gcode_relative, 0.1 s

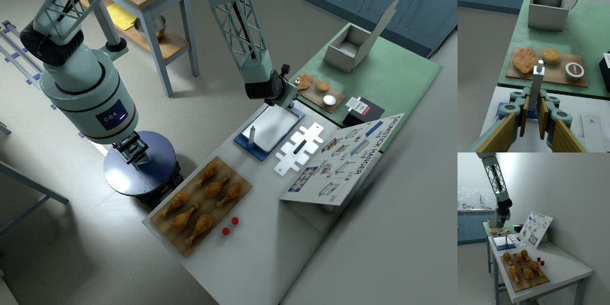R 693 550 126, 0 70 -71, 100 -1 0, 13. Base. Camera 982 -157 956, -32 35 -88, 74 67 -1

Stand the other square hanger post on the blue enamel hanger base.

G91 G1 X0.2 Y0.2 Z-2.5 A0.0 B0.0 C0.0 S0.2
